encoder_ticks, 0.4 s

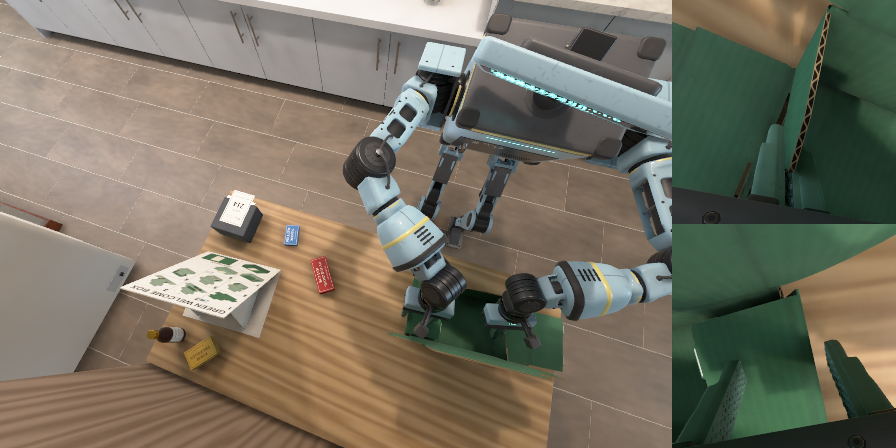R joints 136 19 -113 79 -85 69 -126, 636 -113 896, 25 -3 -97, 8 -100 5, 62. L joints 121 23 -104 93 -116 76 -89, 607 114 825, 40 12 -91, 26 -96 -1, 2. Torso joints 360. Base. Camera 742 -244 1771, -31 -18 -94, -33 94 -7
3591,2265,760,2945,1077,2833,609,62,3425,2314,864,3102,730,2910,1031,2,360,0,0,2048

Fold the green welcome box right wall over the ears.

3545,2318,811,2916,1144,2803,510,74,3421,2315,862,3105,723,2905,1037,0,360,0,0,2048
